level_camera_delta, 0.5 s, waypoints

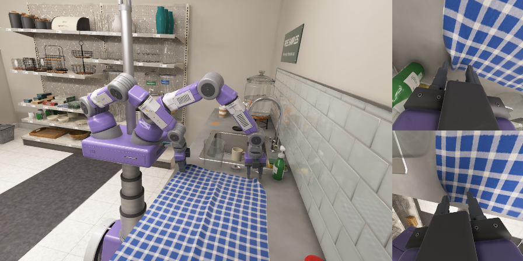R -38 548 975, 13 94 32, -3 32 -95, 44. L 315 546 912, 14 98 15, -98 12 14, 44. Camera 584, 2 34 94, 100 -5 0

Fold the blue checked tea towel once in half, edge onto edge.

R486438463497503502500 L488435464495486499500
